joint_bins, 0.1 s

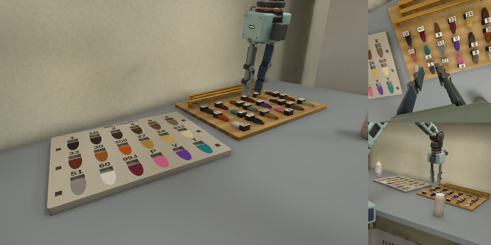R joints -4 32 -3 88 4 52 -11, 607 22 112, 14 3 -99, 17 -99 -1, 36. Torso joints 351. Base. Camera 108 415 275, 86 -32 -40, -37 -93 -4

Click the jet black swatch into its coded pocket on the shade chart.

128 128 128 129 128 127 128 67 128 128 128 128
